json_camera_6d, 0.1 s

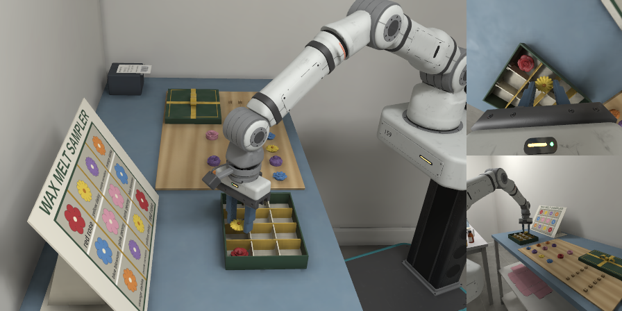R 14 141 1056, -5 85 52, -75 -37 54, 35. Base. Camera 721, 4 -86 -51
{"arm": {"position": [0.014, 0.141, 1.056], "rotation": [-0.658, 0.366, -0.659, -0.752, -0.371, 0.545], "gripper": 0.035}, "base": [0.000, 0.000, 0.000]}

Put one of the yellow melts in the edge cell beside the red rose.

{"arm": {"position": [0.013, 0.146, 1.059], "rotation": [-0.658, 0.366, -0.659, -0.752, -0.371, 0.545], "gripper": 0.032}, "base": [0.000, 0.000, 0.000]}
